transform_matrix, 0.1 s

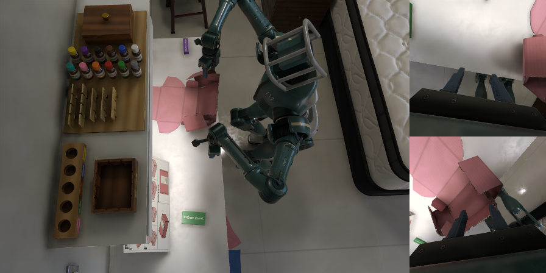R 371 -137 212, 0 10 -99, -65 -76 -8, 49. L 386 241 163, 9 -1 -100, -4 -100 0, 59. Base. Camera 459 689 1514, -3 -35 -93, -100 6 1
right matrix: 0.763 -0.647 -0.002 0.371 -0.643 -0.759 0.102 -0.137 -0.067 -0.077 -0.995 0.212; gripper: 0.049
left matrix: 0.995 -0.041 0.087 0.386 -0.041 -0.999 -0.006 0.241 0.087 0.002 -0.996 0.163; gripper: 0.059
base: 0.000 0.000 0.000

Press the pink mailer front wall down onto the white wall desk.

right matrix: 0.595 -0.803 -0.010 0.359 -0.793 -0.590 0.152 -0.133 -0.128 -0.082 -0.988 0.210
left matrix: 0.995 -0.041 0.087 0.386 -0.040 -0.999 -0.005 0.241 0.087 0.002 -0.996 0.163
